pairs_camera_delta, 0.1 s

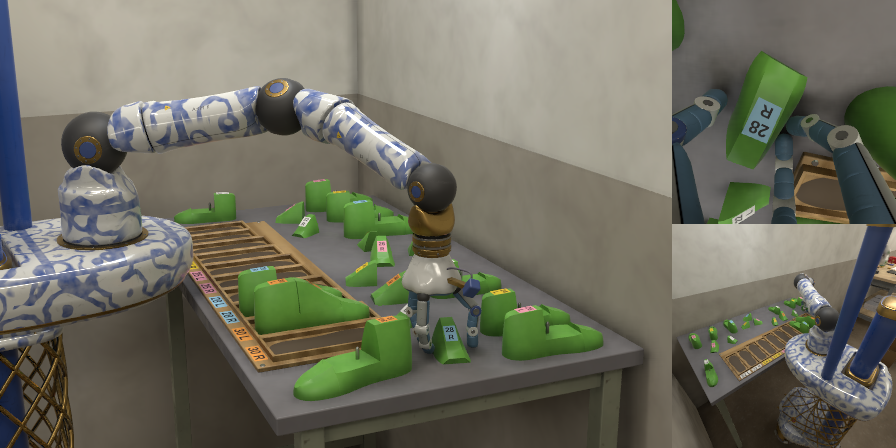R 151 187 1498, 2 96 27, -99 5 -9, 44, tips 0 -66 147, 10 6 146, -11 6 147. Base. Camera 1456, -2 -96 -27

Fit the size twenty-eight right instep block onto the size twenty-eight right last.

position x=+0 y=+0 z=+0 grip=-13 thumb thumb_x=+0 thumb_y=+17 thumb_z=+2 index index_x=+1 index_y=+1 index_z=+0 middle middle_x=+0 middle_y=+0 middle_z=+0
